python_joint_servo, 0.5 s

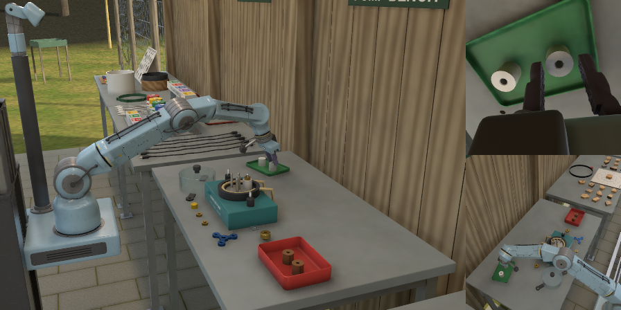R joints 0 60 24 48 -43 67 -7, 800 104 46, 31 4 -95, 13 -99 0, 36. Torso joints 395. Base. Camera 103 -1548 671, 30 90 -32, 95 -32 -1
arm.servo_j([0.008, 1.048, 0.414, 0.844, -0.758, 1.173, -0.118])
arm.gripper.move(0.036)
torso.move(0.395)
base.move(0.000, 0.000, 0.000)

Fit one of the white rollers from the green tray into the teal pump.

arm.servo_j([0.014, 1.055, 0.412, 0.865, -0.753, 1.139, -0.102])
arm.gripper.move(0.031)
